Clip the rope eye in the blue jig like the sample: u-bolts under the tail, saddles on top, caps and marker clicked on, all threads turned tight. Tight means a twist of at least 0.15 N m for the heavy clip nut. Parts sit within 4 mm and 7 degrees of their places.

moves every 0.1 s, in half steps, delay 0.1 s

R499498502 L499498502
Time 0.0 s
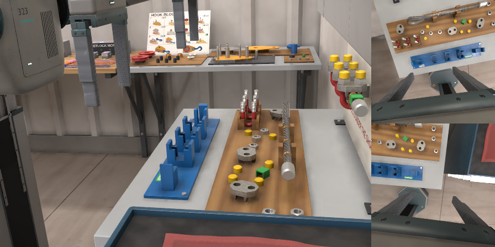C519 R463549438500600500474500403128e393451400 L500544544500600500474500403128e504498626

R499502502 L499502502
R497514503e507516501 L499514502e501518498
R497532503e506534502 L497532503e500536500
R497548503e504550501 L497550503e500552500
R499560502e507558501 L499562502e500562500
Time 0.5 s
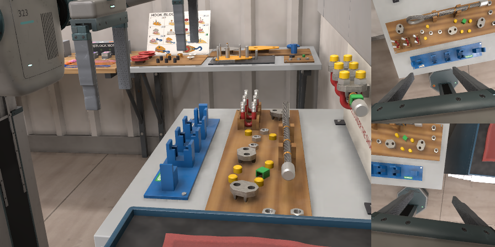C519 R463553438500600500474500403128e393455400 L500547544500600500474500403128e504502626

R499564502e508560499 L499564502e501564498
R497560500e508558499 L497560500e501562498
R497552500e506554499 L497552500e501556498
R499548502e504552501 L496548502e501552498
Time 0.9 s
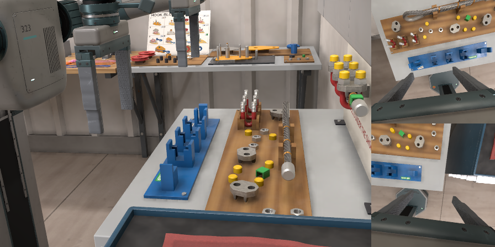C519 R463563438500600500474500403128e394463400 L500557544500600500474500403128e504510626

R499548502e504554501 L497548503e500554500
R499550502e504556501 L497552503e500556500
R499546502e502554501 L499548502e501554498
R499534502e500546503 L499536502e500544497
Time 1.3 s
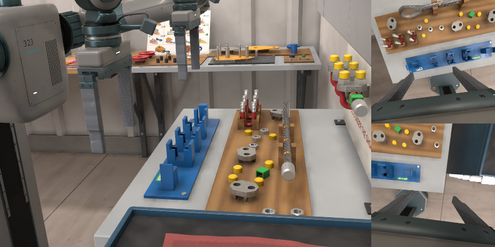C519 R463573438500600500474500403128e393475400 L500567544500600500474500403128e504522626

hold
hold
hold
hold
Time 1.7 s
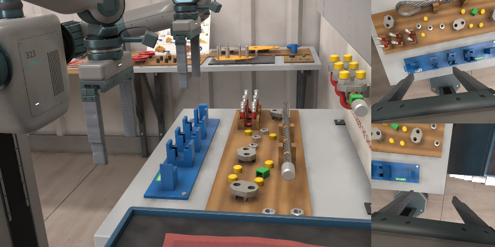C519 R463576438500600500474500403128e393478400 L500571544500600500474500403128e504524626

hold
hold
hold
hold
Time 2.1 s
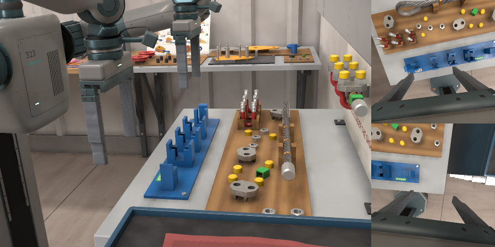C519 R463576438500600500474500403128e393478400 L500571544500600500474500403128e504524626

R496498499
R494494495498502499500
R493490489498504499500
R490486484500508497500
R489482478498510496500
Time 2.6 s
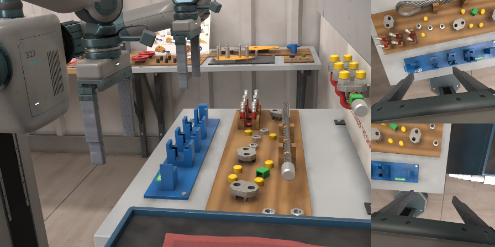C519 R462575436500600500472500404128e391478400 L500571544500600500474500403128e504524626

R486478473498512496500
R483476470498512496500
R479472465499514494500e455502492
R475472461499516494500
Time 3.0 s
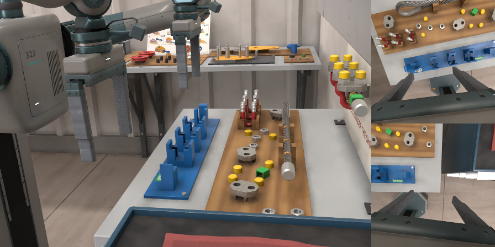C519 R460571431503600499465500406128e383479398 L500571544500600500474500403128e504524626

R473470460499518494500
R469470459499518494500
R467470458501520493500
R465470458501520493500e435518485
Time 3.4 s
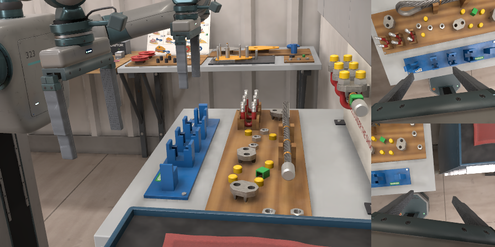C519 R455566424507600499455502411128e372481395 L500571544500600500474500403128e504524626

R460472460501520493500e433520487
R461472463504520493500e433526487
R459476464504522493500
R460478467506522492500
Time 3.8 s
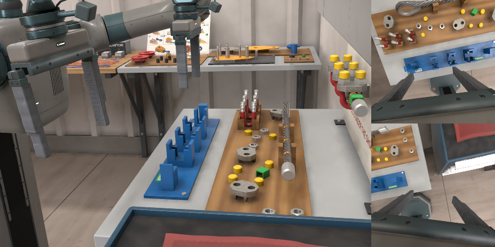C519 R448562417512599500444507417128e359486392 L500571544500600500474500403128e504525626

R460482470506520492500
R460486473508520494500
R462490477508518494500
R466492482509518492500
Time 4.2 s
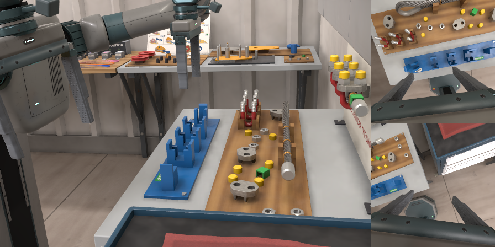C519 R442559411517599503435513425128e348496389 L500571544500600500474500403128e504525626

R469494487509516492500
R474498491511514493500
R475500495512512495500
R482502500512510495500e485568483
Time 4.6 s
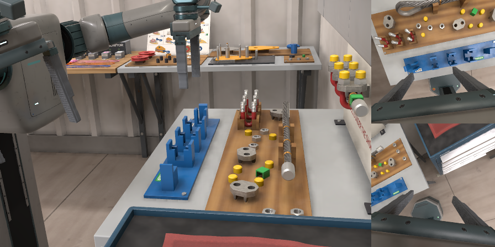C519 R437559409522597508430522432128e340508386 L500571544500600500474500403128e504525626

R486502504511508496500e492570481
R491504508509506495500e502572481
R494504511509504495500e510570482
R499502514508504496500e515566481
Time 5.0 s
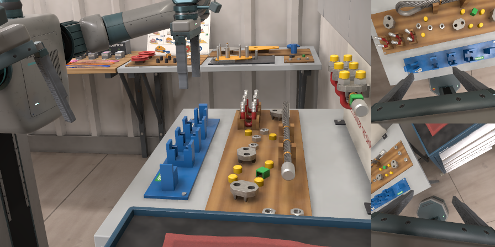C519 R436560410526596513428528437128e339521383 L500571544500600500474500403128e504525626

R503500515508502496500e525564482
R506500518507500498500e534564481
R508498519505498497500e537558484
R509496520505498497500e542554483
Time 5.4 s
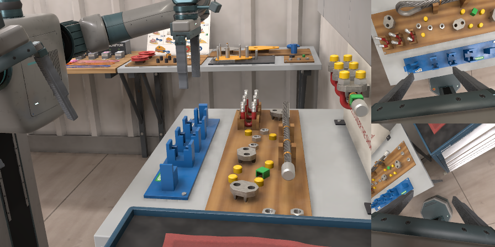C519 R437560412528594518428533439128e343531380 L500571544500600500474500403128e504525626

R511494522e543550486
R514492524503496497500
R515492523
R515490523500496497500e548534492
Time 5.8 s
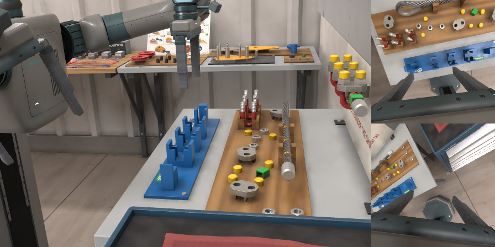C519 R439559415529594520430535438128e348536379 L500571544500600500474500403128e504524626

R515488520500496497500e542522493 Le500500497
R512488520500496497500e538514495
R512486520500496497500e542516493
R513486519498496499500e542512493
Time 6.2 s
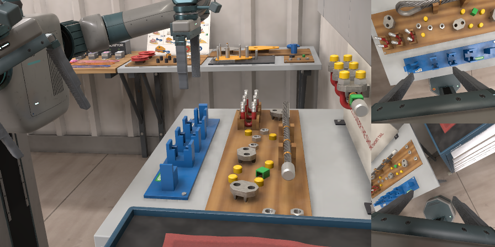C519 R442557419531593520432536436128e357542377 L500571544500600500474500403128e504524626

R511488514498496499500
R509490515
R505490512498498499500
R504492511498498499500e525506497
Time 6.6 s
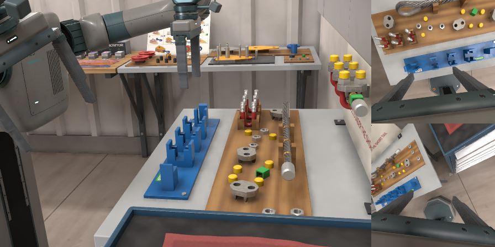C519 R444556421531593520433536435128e362543376 L500571544500600500474500403128e504524626

R504492508e520502498
R502494507498498499500e514500499
Re511500499
hold
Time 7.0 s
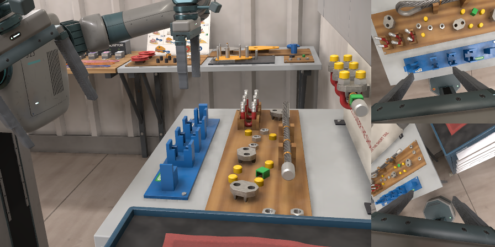C519 R445555422531593519434536434128e364543376 L500571544500600500474500403128e504524626

hold
R499498504500500500500
hold
hold
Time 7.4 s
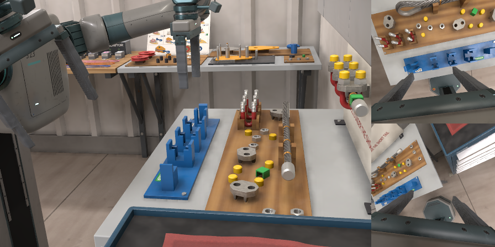C519 R445555422531593520434536434128e364543376 L500571544500600500474500403128e504524626

R499496502
hold
L505500504500494500500
L521502509500484500500e494484511
L540504514500468500489e490476518
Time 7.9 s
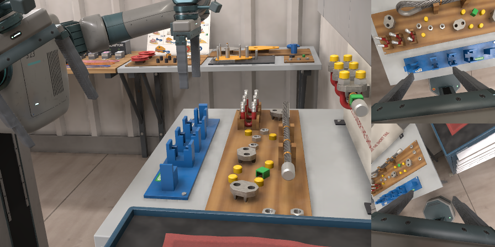C519 R445555422531593520434536434128e364543376 L501571544500600500477500403128e504524626

L557504518498448499500
R497498503 L566506520498432499484
L570506521498420499500
L569506523500416500485
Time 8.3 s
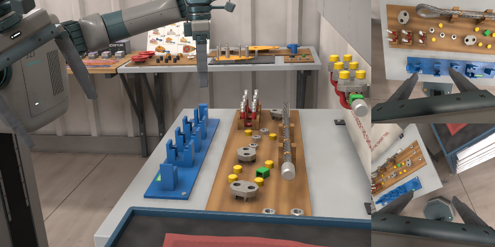C519 R445555422531593520434536434128e364543376 L512572547500600500513500401101e503522630

L566506520500414500500
L563506521501412498485e497494503
L564508519500412497500e499496502
L564510519500412497495e499496502
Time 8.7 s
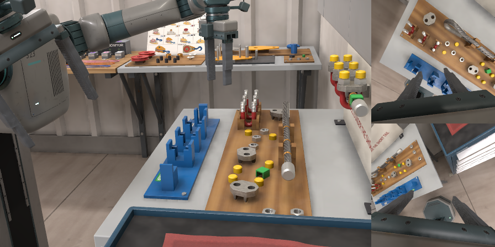C519 R445555422531593520434536434128e364543376 L522573550499600500556501417071e502522631

L566514520498412499500
L568522522500414500500
L572534523498418499500
L563544521500432497500
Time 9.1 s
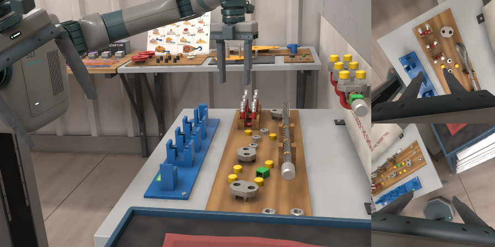C519 R445555422531593520434536434128e364543376 L535577553499600500592501461066e503522631

L547552515500458497500
L528546510501480498500
L512536504
L503520503
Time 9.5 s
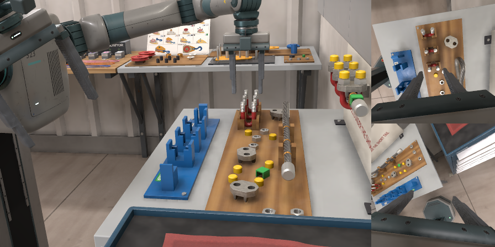C519 R445555422531593520434536434128e364543376 L542586555500600500598500480066e503526630

hold
hold
hold
hold
hold
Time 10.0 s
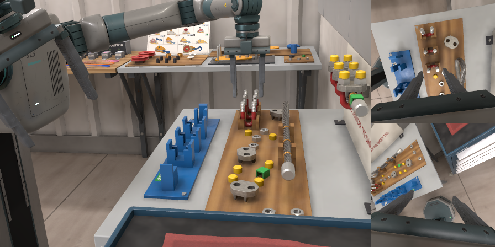C519 R445555422531593520434536434128e364543376 L542587555500600500598500480066e504527630

L497498503
L496496505
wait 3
L499514504
L499530504
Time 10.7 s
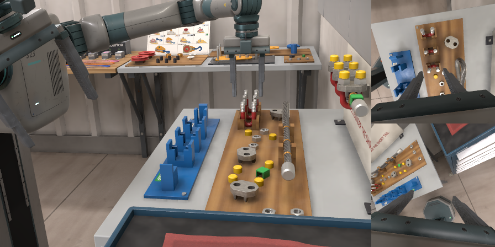C519 R445555422531593520434536434128e364543376 L542587555500600500598500480066e503527631

L499546504
L500552503
L500544503
L499532502
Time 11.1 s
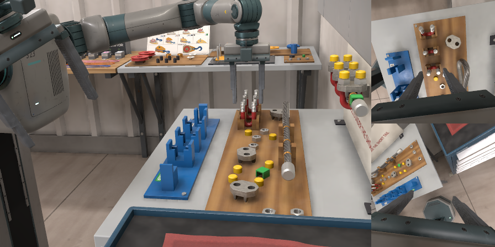C519 R445555422531593520434536434128e364543376 L542594555500600501598500480066e504532631

L499516502
L499506502498500499460
L497502503498500499460
L497500503500500500460
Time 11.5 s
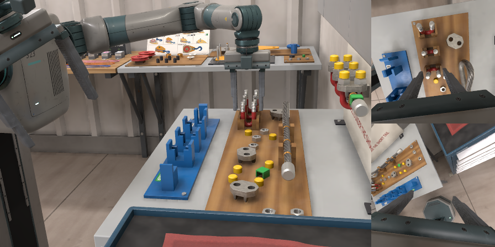C519 R445555422531593520434536434128e364543376 L542597555500600500598500480046e504533632

L497500503500500500490
L500500503500500500490
L500500503500500500490
hold
hold
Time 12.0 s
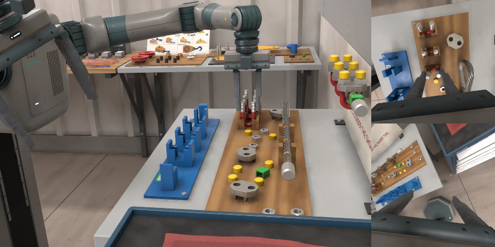C519 R445555422531593520434536434128e364543376 L542597555500600500598500480046e504533631

L497496503
L497486503
L497470503
L499452502e498474496
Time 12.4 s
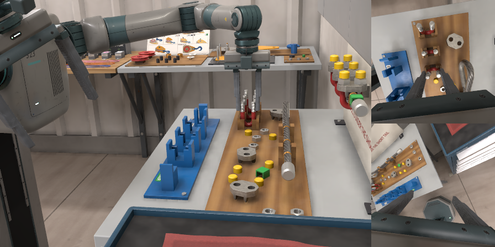C519 R445555422531593520434536434128e364543376 L542597555500600500598500480046e504532632

L499438502e498464493
L494430495
L486428486
L462438458
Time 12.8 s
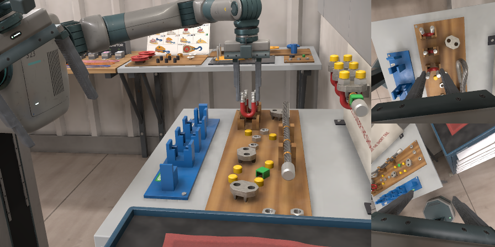C519 R445555422531593520434536434128e364542376 L542587555500600500598500480046e503526631

L439452429
L417470406
L407482393
L403488387e513482418
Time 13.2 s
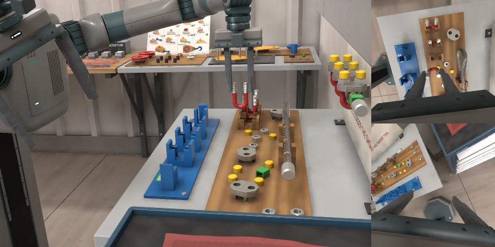C519 R445555422531593520434536434128e364543376 L531579543501600501598499480046e505522621

L402490386e511480411
L402492389e508478405
L402492389
L402492389
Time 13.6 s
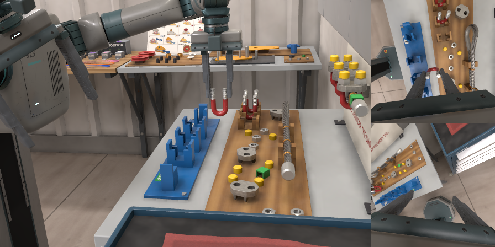C519 R445555422531593520434536434128e364543376 L515578523501600501598499480046e506518605

L402492389
L408494394
L417496406
L437506428
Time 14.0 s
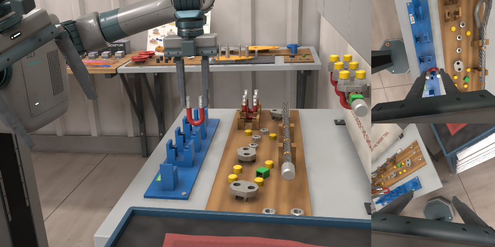C519 R445555422531593520434536434128e364543376 L498577504501600501598499480046e505515586

L456516453
L476518478
L489514494
L497506500
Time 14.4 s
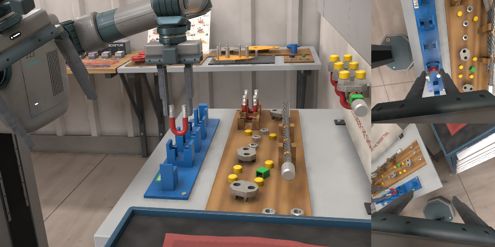C519 R445555422531593520434536434128e365543376 L491580496500600500598500480046e504516580

hold
hold
hold
hold
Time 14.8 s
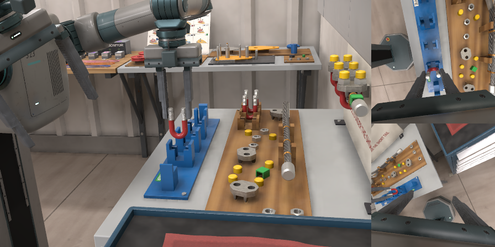C519 R445555422531593520434536434128e364543376 L491581495500600500598500480046e504517579

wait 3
L500508503
L500520503
L500534503
L500540503
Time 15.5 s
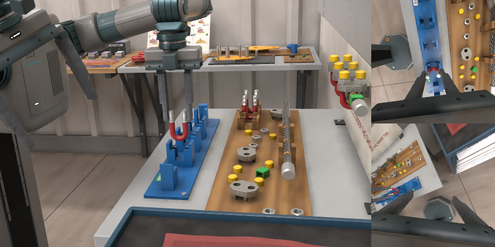C519 R445555422531593520434536434128e364543376 L491584495500600500598500480046e505519579

L499546502
L499546502
L497538503
L497528503
